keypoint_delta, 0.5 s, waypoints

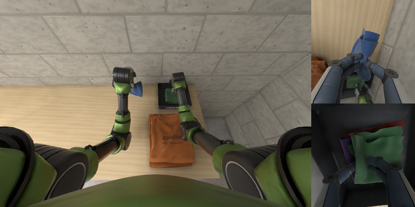R 155 722 580, 0 100 0, -6 0 -100, 18, tips 0 -18 145, 12 17 147, -12 17 146. L -160 544 497, 0 97 26, -7 -26 96, 0, tips 0 6 143, 12 -9 145, -12 -9 145. Base. Head 0 58. Camera 771, 0 85 53, 100 0 0

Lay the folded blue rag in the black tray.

R500496515501501514499501488t500493500i500507500m500507500 L500500500t500487494i500511495m500512495 B500500500
